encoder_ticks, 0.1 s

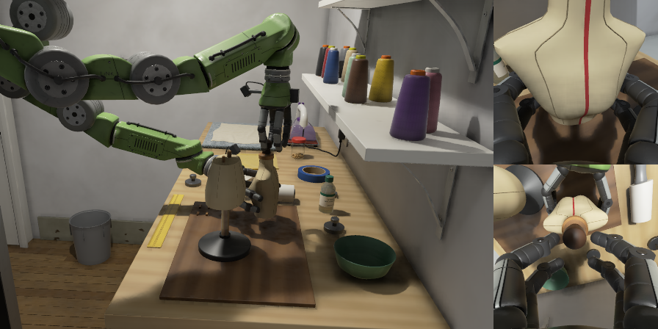R joints -21 54 22 37 118 148 77, 651 11 1139, 1 -3 -100, 45 89 -2, 37, tips 18 -27 147, 18 26 147, -18 24 147, -18 -24 146. L joints -7 -27 76 27 91 -32 8, 636 16 996, 78 -56 -28, -58 -81 1, 85, tips 18 52 147, 18 -49 146, -18 -46 146, -18 46 147. Torso joints 825. Base. Camera 460 -918 1410, 13 94 -33, 99 -12 4
1811,2663,2294,2474,3390,3732,2921,37,18,-27,147,18,26,147,-18,24,147,-18,-24,146,1972,1736,2912,2357,3083,1680,2140,85,18,52,147,18,-49,146,-18,-46,146,-18,46,147,825,0,0,2048

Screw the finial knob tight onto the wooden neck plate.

1802,2671,2323,2414,3435,3677,2628,36,18,-26,147,18,27,147,-18,25,147,-18,-25,147,1973,1735,2913,2358,3082,1680,2140,70,18,14,142,19,4,131,-17,7,128,-17,-5,129,825,0,0,2048
